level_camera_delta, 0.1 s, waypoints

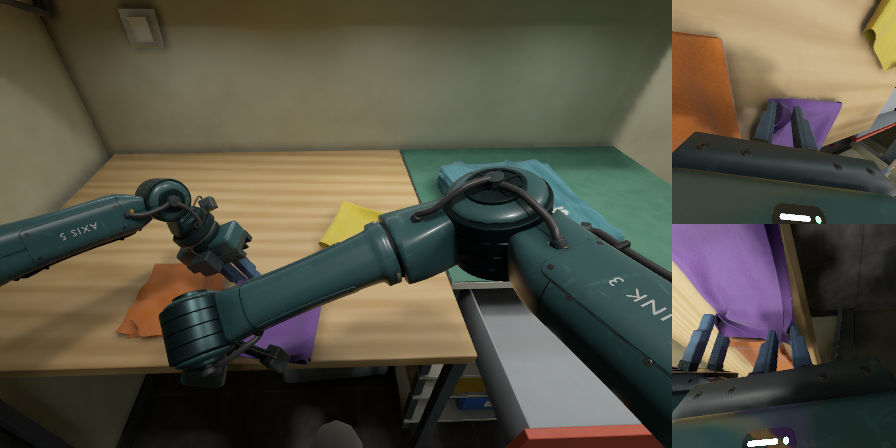R -177 467 274, -21 87 45, -9 44 -89, 18. L -159 468 397, 45 89 2, 89 -45 -9, 22. Base. Head 0 40. Camera 1296, 0 64 77, 100 0 0

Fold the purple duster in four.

R500498499495500500500 L499498500501500506499 B500500500 E500500
